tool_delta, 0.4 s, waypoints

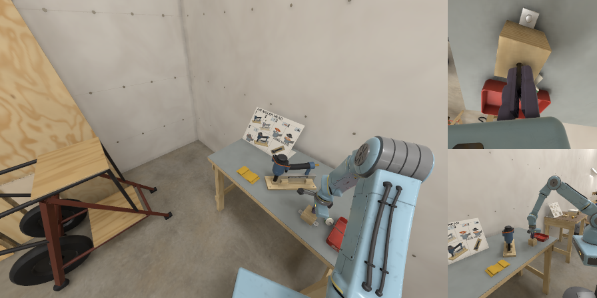R 451 703 387, -1 100 -1, 34 1 94, 4. Camera 1582, 0 63 78, 100 0 0

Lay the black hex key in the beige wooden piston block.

R500501506500500500496
